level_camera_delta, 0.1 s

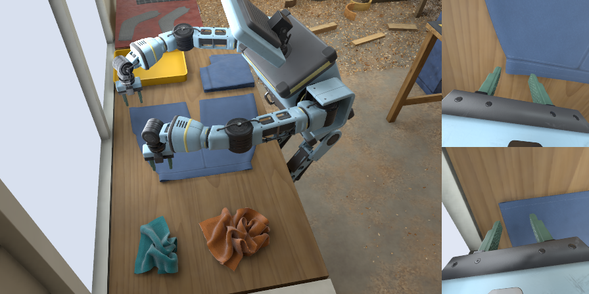R -417 1130 1284, 4 100 1, 96 -4 28, 56. L -237 1125 884, 3 100 1, 99 -3 12, 56. Base. Camera 1198, 0 75 66, 100 0 0

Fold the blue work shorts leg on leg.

R489516499500505500500 L493515497500494499500 B500500500
